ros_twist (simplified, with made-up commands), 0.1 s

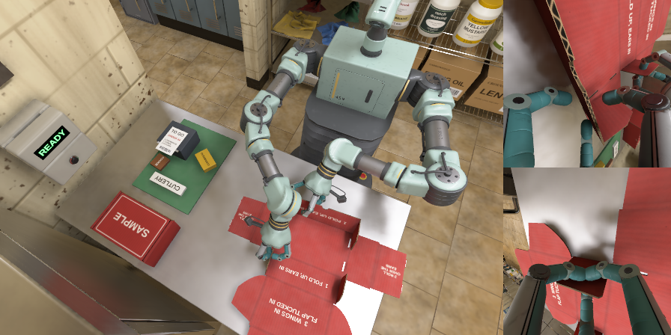R 726 -35 47, 47 4 -88, -80 44 -41, 0, tips 0 -8 131, 5 0 131, -9 5 133. L 532 -8 43, 64 -18 -74, 75 33 57, 48, tips 0 32 133, 27 -16 133, -27 -17 132. Base. Camera 892 56 985, -40 -27 -88, -46 88 -7

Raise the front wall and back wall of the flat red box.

right_twist: {linear: {x: -0.062, y: -0.003, z: -0.007}, angular: {x: -0.01, y: 0.03, z: 0.00}}
right_gripper: {position: 0.012}
right_thumb: {thumb_x: 0.000, thumb_y: 0.000, thumb_z: 0.000}
right_index: {index_x: 0.000, index_y: 0.000, index_z: 0.000}
right_middle: {middle_x: 0.000, middle_y: 0.000, middle_z: 0.000}
left_twist: {linear: {x: 0.029, y: 0.001, z: 0.014}, angular: {x: 0.00, y: 0.00, z: 0.00}}
left_gripper: {position: 0.048}
left_thumb: {thumb_x: 0.000, thumb_y: 0.000, thumb_z: 0.000}
left_index: {index_x: 0.000, index_y: 0.000, index_z: 0.000}
left_middle: {middle_x: 0.000, middle_y: 0.000, middle_z: 0.000}
cmd_vel: {linear: {x: 0.000, y: 0.000}, angular: {z: 0.00}}
